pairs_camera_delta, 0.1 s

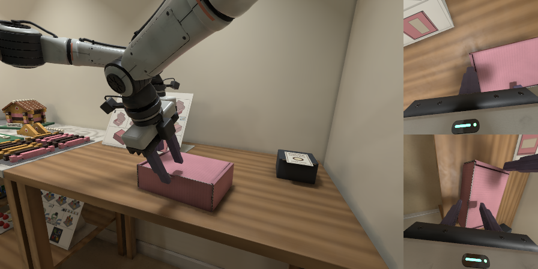R -77 88 506, 19 74 64, 40 -66 64, 55. L -141 40 655, 1 95 31, 86 15 -49, 0. Base. Camera 301, 4 -97 -24

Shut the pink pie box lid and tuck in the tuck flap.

R: position x=+37 y=-21 z=-5 | L: position x=+0 y=-15 z=-8 rotation rx=+3.8 ry=+6.8 rz=-1.7 grip=+1 | base forward=+0 left=+0 turn_left=+0.0
